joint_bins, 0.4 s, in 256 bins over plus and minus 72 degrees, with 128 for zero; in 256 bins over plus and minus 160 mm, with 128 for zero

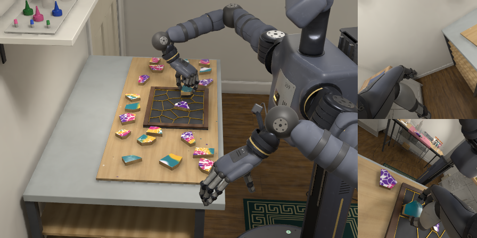R joints 90 85 -100 100 114 -105 -133, 333 -452 890, 0 0 -100, -86 50 0, 25, tips 15 19 124, 15 73 125, 6 45 63, -10 42 56, -22 41 51. L joints 110 94 -81 128 86 -82 34, 422 384 1079, 0 0 -100, -100 0 0, 96, tips 15 12 123, 21 -106 124, 4 -106 125, -13 -107 122, -28 -104 102. Torso joints 646. Base. Camera 726 1244 1867, -17 -82 -54, -98 20 1

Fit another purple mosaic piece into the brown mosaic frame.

127 127 127 128 127 129 127 26 128 128 128 128 128 128 128 128 128 128 128 128 128 128 128 128 128 128 128 128 128 128 255 128 128 128 128 128 128 128 128 128 128 128 128 128 128 128 128 128 128 128
